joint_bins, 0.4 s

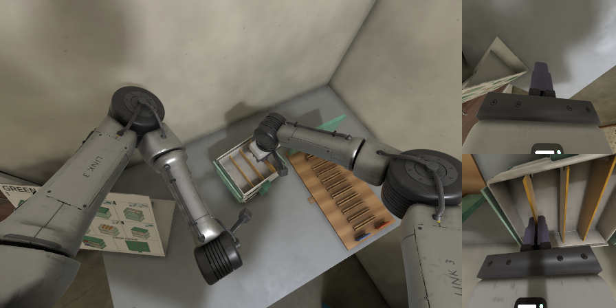R joints 79 9 -113 76 84 -64 18, 532 2 143, 0 0 -100, -79 61 0, 2. L joints 76 12 -120 139 57 -94 95, 223 70 199, 15 19 -97, -60 -77 -24, 0. Torso joints 588. Base. Head 17 66. Camera 217 18 814, 39 12 -91, 30 -95 0

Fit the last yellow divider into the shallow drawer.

121 125 127 120 124 131 125 0 128 128 128 128 128 128 128 0 129 128 128 128 128 128
